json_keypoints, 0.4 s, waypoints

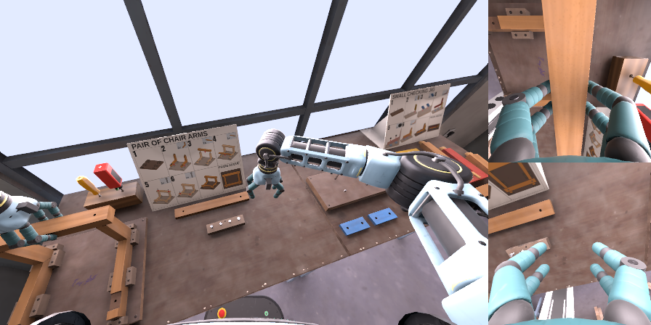R 464 -67 171, 0 0 -100, 2 -100 0, 64, tips 19 -40 131, 19 40 131, -19 41 131, -19 -40 131. L 313 556 211, 1 -1 -100, 96 29 0, 38, tips 19 26 130, 19 -28 131, -19 -27 131, -19 26 131. Base. Head 0 49. Camera 132 3 707, 66 0 -75, 0 -100 0
{"right": {"points": [464.3, -67.4, 291.5, 463.4, -25.0, 171.5, 465.4, -109.4, 171.4], "thumb": [19.0, -40.5, 131.0], "index": [18.6, 40.2, 130.9], "middle": [-18.6, 40.6, 130.8], "ring": [-18.6, -40.2, 130.7]}, "left": {"points": [312.6, 557.2, 331.2, 340.9, 563.8, 211.3, 285.7, 547.3, 211.2], "thumb": [18.5, 26.1, 130.1], "index": [18.6, -27.7, 131.0], "middle": [-18.6, -27.5, 131.2], "ring": [-18.6, 26.4, 130.7]}, "base": [0.0, 0.0, 0.000], "head": [0.002, 0.851]}

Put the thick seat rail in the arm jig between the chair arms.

{"right": {"points": [463.6, -67.4, 291.4, 462.7, -24.7, 171.5, 464.7, -109.8, 171.4], "index": [18.6, 40.5, 131.4], "middle": [-18.6, 41.5, 130.8], "ring": [-18.6, -40.3, 130.7]}, "left": {"points": [313.5, 557.0, 326.3, 334.2, 562.0, 206.2, 292.7, 549.2, 206.3], "thumb": [18.5, -5.4, 115.5], "index": [18.6, 20.3, 101.7], "middle": [-18.6, 20.5, 101.5], "ring": [-18.6, -20.4, 102.1]}, "base": [0.4, 0.0, 0.000], "head": [0.005, 0.851]}
